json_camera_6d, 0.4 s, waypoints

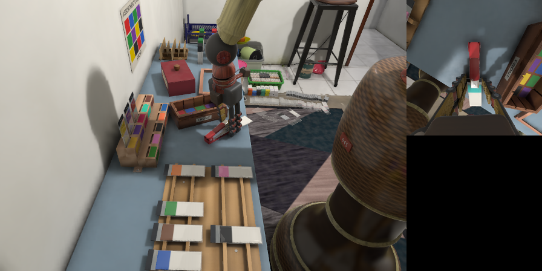R 85 -33 853, 14 66 74, -66 -49 57, 40. Camera 553, 0 -76 -65
{"arm": {"position": [0.085, -0.033, 0.853], "rotation": [-0.739, 0.566, -0.366, -0.659, -0.491, 0.570], "gripper": 0.040}}

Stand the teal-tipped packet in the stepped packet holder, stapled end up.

{"arm": {"position": [0.112, -0.066, 0.854], "rotation": [-0.764, 0.499, -0.408, -0.639, -0.502, 0.583], "gripper": 0.039}}
